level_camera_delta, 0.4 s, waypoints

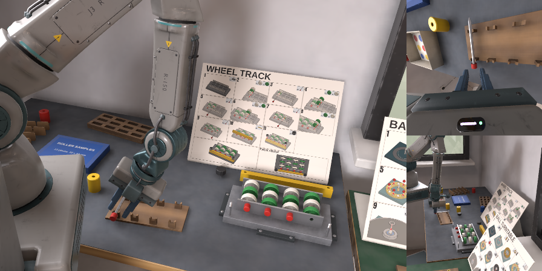R -151 590 673, -46 88 8, 87 47 -15, 26. Base. Camera 648, 3 50 87, 100 -7 0

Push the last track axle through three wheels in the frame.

R484532504 B500500500
